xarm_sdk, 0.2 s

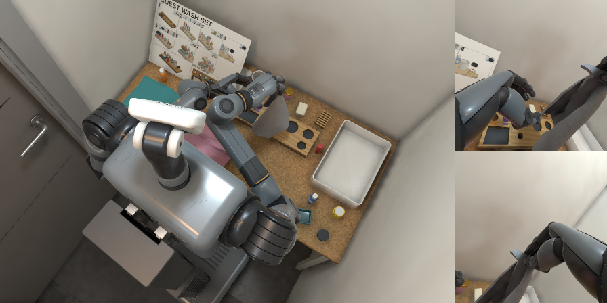R 509 26 382, 60 -21 -77, 73 -26 63, 1, tips 15 37 124, 24 53 126, 6 56 126, -13 47 121. L 510 108 247, 24 -87 -42, -96 -27 1, 37, tips 17 -21 123, 26 -73 125, 6 -75 124, -15 -72 121. Base. Camera -70 -226 1408, 29 22 -93, 60 -80 0
right.set_servo_cartesian([509.2, 26.1, 381.6, 140.6, -0.1, 70.2])
right.set_gripper_position(8)
right.move_thumb(14.7, 36.9, 123.8)
right.move_index(23.9, 52.6, 125.6)
right.move_middle(5.6, 56.0, 126.4)
right.move_ring(-12.6, 47.3, 120.6)
left.set_servo_cartesian([509.8, 108.4, 247.2, 179.3, -65.1, -73.8])
left.set_gripper_position(329)
left.move_thumb(17.0, -20.6, 123.1)
left.move_index(25.9, -73.4, 124.6)
left.move_middle(5.6, -75.1, 124.3)
left.move_ring(-14.8, -71.9, 120.8)
base.move(0.0, 0.0, 0.0)

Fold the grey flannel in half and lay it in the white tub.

right.set_servo_cartesian([509.3, 25.8, 381.6, 140.6, -0.1, 70.2])
right.set_gripper_position(0)
right.move_thumb(21.4, 73.2, 105.8)
right.move_index(21.9, 29.0, 114.4)
right.move_middle(5.6, 42.3, 119.7)
right.move_ring(-13.1, 47.1, 120.5)
left.set_servo_cartesian([517.3, 92.6, 239.1, 179.3, -65.1, -72.2])
left.set_gripper_position(291)
left.move_thumb(17.0, -24.6, 123.1)
left.move_index(25.9, -71.4, 124.6)
left.move_middle(5.6, -74.1, 124.3)
left.move_ring(-14.8, -70.9, 120.8)
